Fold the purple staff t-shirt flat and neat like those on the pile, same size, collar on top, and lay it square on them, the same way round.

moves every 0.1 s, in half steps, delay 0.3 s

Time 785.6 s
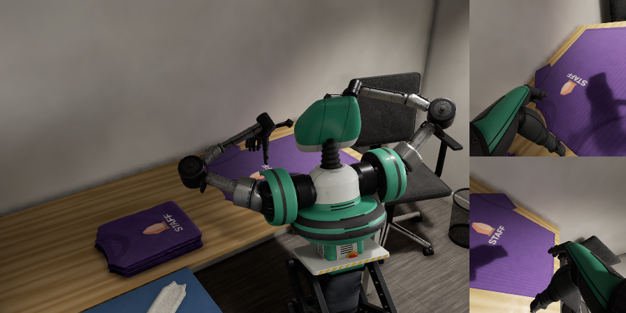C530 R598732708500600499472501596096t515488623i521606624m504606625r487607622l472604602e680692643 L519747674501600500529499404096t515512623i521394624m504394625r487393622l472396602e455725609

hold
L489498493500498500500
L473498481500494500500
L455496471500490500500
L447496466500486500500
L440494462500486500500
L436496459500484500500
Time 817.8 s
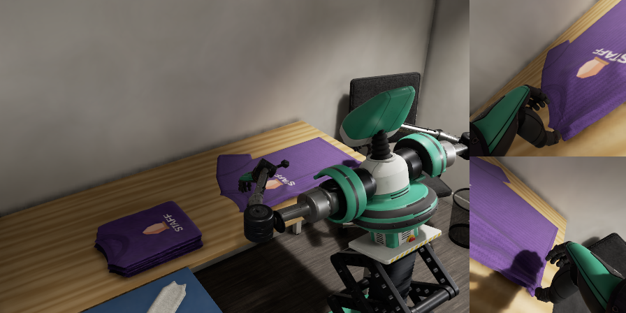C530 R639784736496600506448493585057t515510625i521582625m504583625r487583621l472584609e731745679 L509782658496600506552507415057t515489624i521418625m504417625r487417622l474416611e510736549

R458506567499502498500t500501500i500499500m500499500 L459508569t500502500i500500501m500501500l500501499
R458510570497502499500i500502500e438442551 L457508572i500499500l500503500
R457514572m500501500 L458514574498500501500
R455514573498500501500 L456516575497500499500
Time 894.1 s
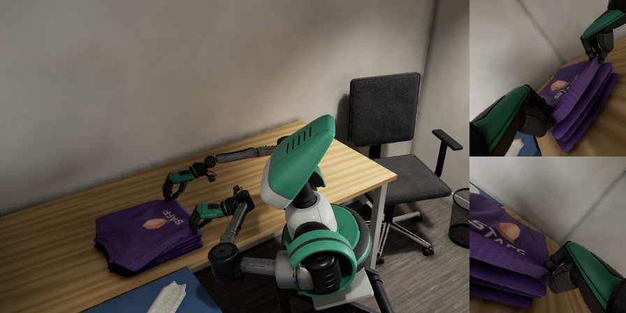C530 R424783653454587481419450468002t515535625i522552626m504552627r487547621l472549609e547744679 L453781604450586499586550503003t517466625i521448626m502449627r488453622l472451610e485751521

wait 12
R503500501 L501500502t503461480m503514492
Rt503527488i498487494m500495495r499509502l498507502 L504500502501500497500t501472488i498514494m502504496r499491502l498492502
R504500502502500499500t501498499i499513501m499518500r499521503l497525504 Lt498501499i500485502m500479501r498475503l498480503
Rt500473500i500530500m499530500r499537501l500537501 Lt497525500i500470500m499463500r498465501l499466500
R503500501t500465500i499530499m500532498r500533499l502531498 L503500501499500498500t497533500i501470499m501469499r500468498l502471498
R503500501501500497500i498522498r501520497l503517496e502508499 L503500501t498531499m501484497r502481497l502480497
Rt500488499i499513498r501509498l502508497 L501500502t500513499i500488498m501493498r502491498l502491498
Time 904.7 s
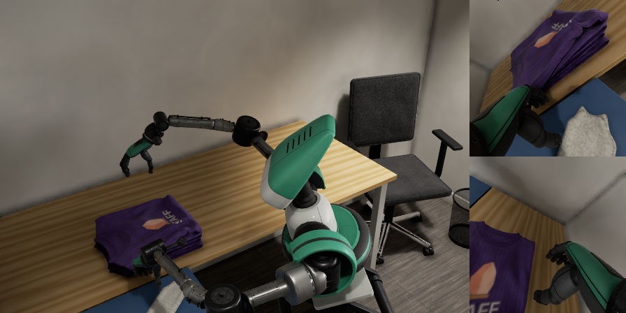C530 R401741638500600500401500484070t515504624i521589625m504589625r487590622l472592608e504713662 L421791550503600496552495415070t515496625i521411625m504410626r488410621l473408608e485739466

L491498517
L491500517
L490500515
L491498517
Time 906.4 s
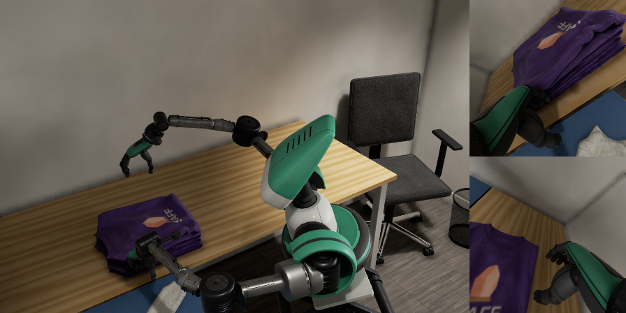C530 R401741637500600500401500484070t515504624i521589625m504589625r487590622l472592608e504713662 L416791559502600496552495415070t515496625i521411625m504411625r488410621l473408608e481739477

L512502488 B506492500
L515500482 B507490500
L518498480m501499501 B508488500
L519498477 B509488500
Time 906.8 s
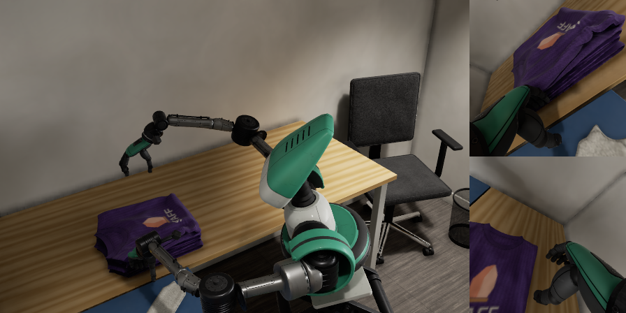C530 R400741639500600500401500484070t515504624i521589625m504589625r487590622l472592608e503713663 L416791558502600496552495415070t515496625i521411625m504410625r488410621l473408608e481739476

L519500477 B509487500
L520502474 B509487500
L521500473 B509486500
L522500478 B509487500
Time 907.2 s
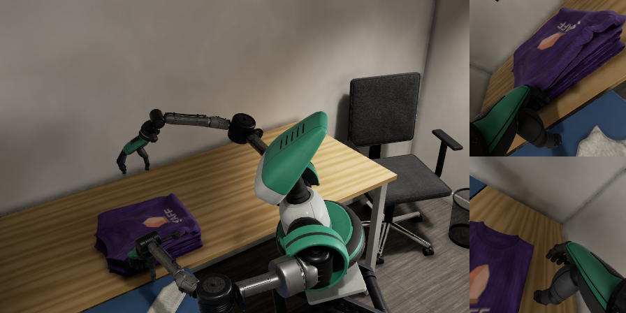C530 R396741644500600500401500484070t515504624i521589625m504589625r487590622l472592608e499713667 L416791559502600496552495415070t515496625i521411625m504410626r488410621l473408608e479738475

L520500479499500498500m500500499 B509488500
L518500480 B508489500
L516498481 B507490500
L512498486 B506492500
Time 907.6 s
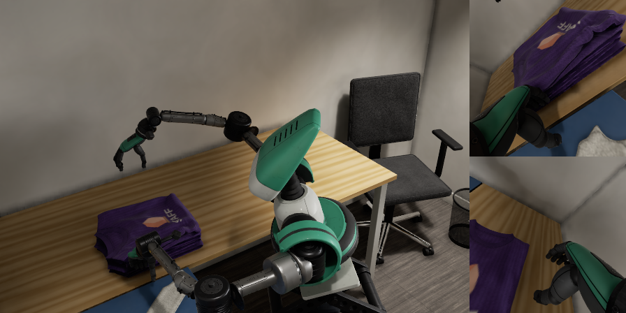C530 R392741649500600500401500484070t515504624i521589625m504589625r487590622l472592608e495713672 L416791559502600496552495415070t515496625i521411625m504410626r488410621l473408608e478739474

L508498490 B504494500
L506500494 B503496500
hold
hold
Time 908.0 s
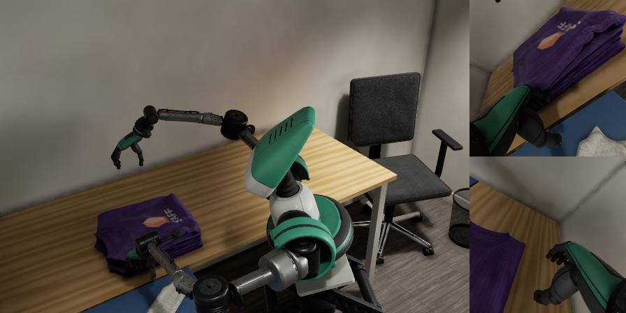C530 R389741652500600500401500484070t515504624i521589625m504589625r487590622l472592608e492713676 L415791559503600496552495415070t515496625i521411625m504411625r488410621l473408608e477738473

hold
Lm500498500
hold
L500500500
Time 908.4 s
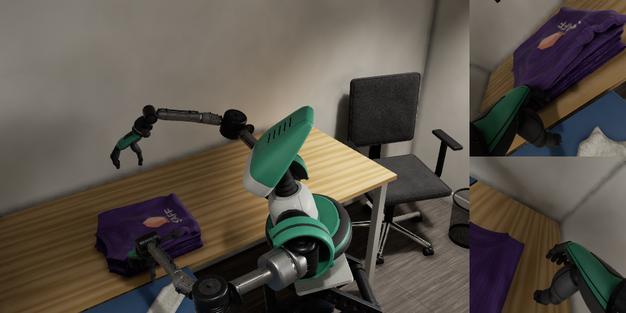C530 R388741653500600500401500484070t515504624i521589625m504589625r487590622l472592608e491713677 L415791559503600496552495415070t515496625i521411625m504411625r488410621l473408608e477738473

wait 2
R495502499499498503500
R489506497499494503500
R485514495498492504500 Lm500499501
R484520493498490504500
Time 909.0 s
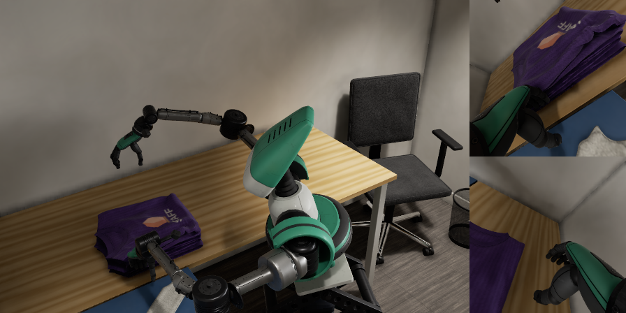C530 R388741653500600500401500483070t515504624i521589625m504589625r487590622l472592608e491713677 L415791559503600496552495415070t515496625i521411625m504410625r488410621l473408608e477739473

R481528492499490505500
R479534492499488505500
R476542491497488507500
R473548490497488507500
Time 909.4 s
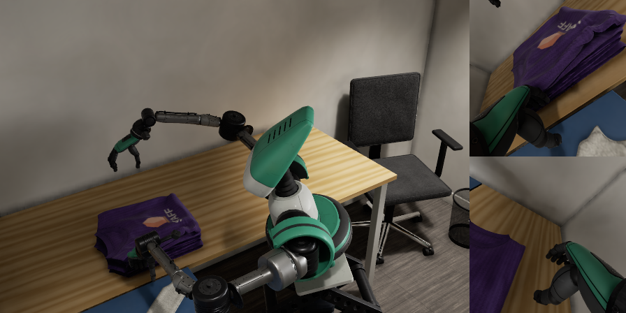C530 R385744652497600499403497478070t515504624i521589625m504589625r487590622l472592608e490714677 L415791559503600496552495415070t515496625i521411625m504410626r488410621l473408608e477739473

R473556490497488507500 Lm500500499
R473560490498486508500e486518497
R474566492498486508500e490510495
R476568491498486508500e488510491
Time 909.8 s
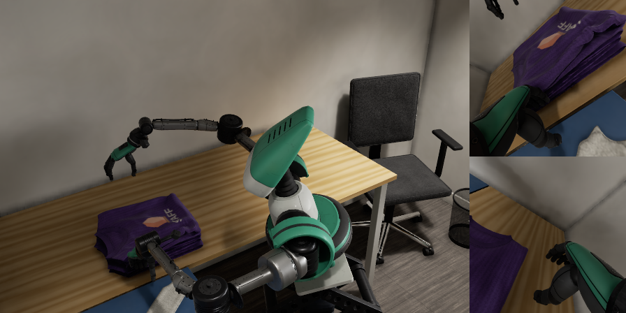C530 R380753650493600497405493470070t515504624i521589625m504589625r487590622l472592608e488718676 L415791559503600496552495415070t515496625i521411625m504410626r488410621l473408608e477739473

R476572491497488507500e480514486
R474576492497488507500e478518483
R475574494497488507500e478526483
R477574493497488507500e474532480
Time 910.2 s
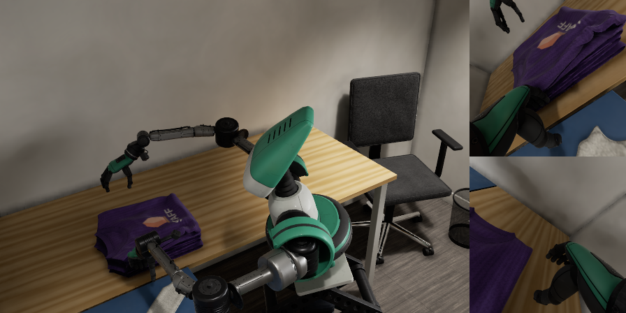C530 R375766648489599495409487460070t515504624i521589625m504589625r487590622l472592608e485720674 L416791559503600496552495415070t515496625i521411625m504411625r488410621l473408608e477739473

R479570492497490507500e478536483
R480562493497492507500e477534481
R484558493499492505500e478528478
R486548497499492505500e478516476
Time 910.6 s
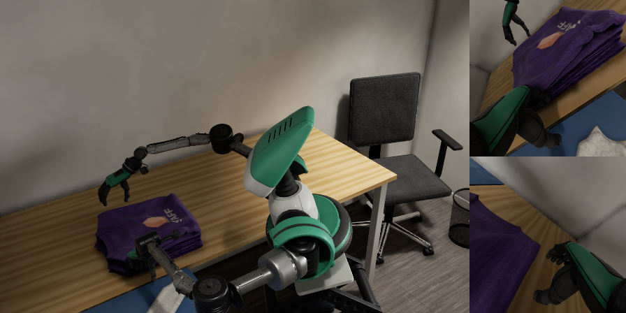C530 R370781646485599491413483453070t515504624i521589625m504589625r487590622l472592608e480726671 L416791559503600496552495415070t515496625i521411625m504411625r488410621l473408608e477739473

R494530494
R500510493
R507498491 Lm501499500
R508498490
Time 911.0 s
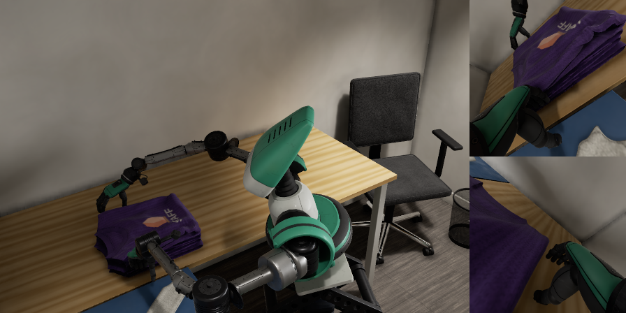C530 R366792645482598489417479449070t515504624i521589625m504589625r487590622l472592608e475731666 L416791559503600496552495415070t515496625i521411625m504411625r488410621l473408608e477739473

R509498488
R509500488
R509500488
R510498485
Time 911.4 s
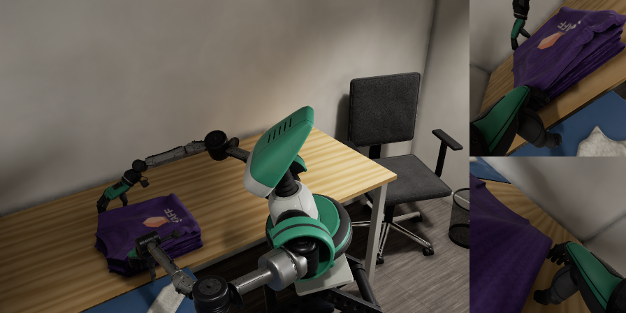C530 R367793643482598489417479448070t515504624i521589625m504589625r487590622l472592608e475730666 L415791559503600496552495415070t515496625i521411625m504411625r488410621l473408608e477739473

R510498485 Lm500499501
R510500485
R511500487
R511498487 Lm499500500
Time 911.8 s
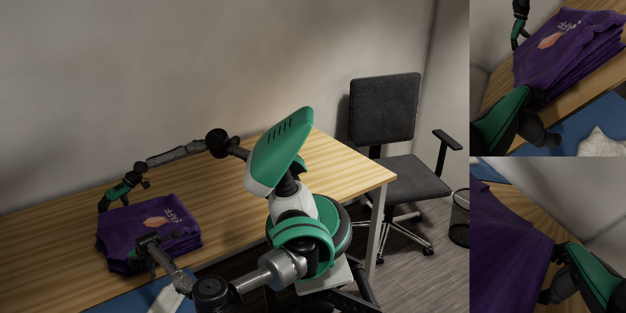C530 R369793640482598489417479449070t515504624i521589625m504589625r487590622l472592608e476729668 L415791559503600496552495415070t515496625i521411625m505411625r488410621l473408608e477739473

R511498484
R510498482
R510498482 Lm500498499
R510500482 Lm500496499
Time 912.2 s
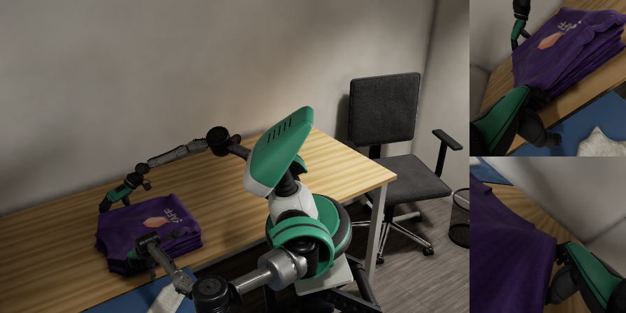C530 R371793638482598489417479449071t515504624i519590625m504589625r487590622l472592608e478727669 L415791559503600496552495415070t515496625i521411625m504411626r488410621l473408608e477739473

R510500482i503498500
R509498483i505498500 Lm499493500r500498500
R508498486i506497501 Lm499492500
Ri507497501 Lm499491500r500497500
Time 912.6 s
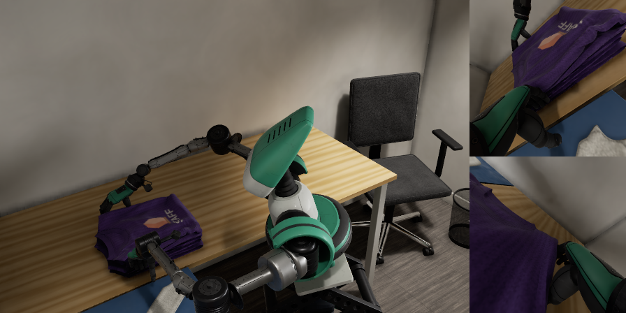C530 R372793636482598489416479450071t515504624i517591625m504589625r487590622l472592608e478726669 L416791558503600496552495415068t515496625i521411625m504415625r488412622l473408608e477739473

Lm500490500
Ri508496500 Lm500489500
Ri506496500 Lm500489499r500497500
R507498489501494497500i507496500 L499496505m499488499r500496500
R504496491 L499494505m499487499
R502494492502494496500i507496501 L499492505
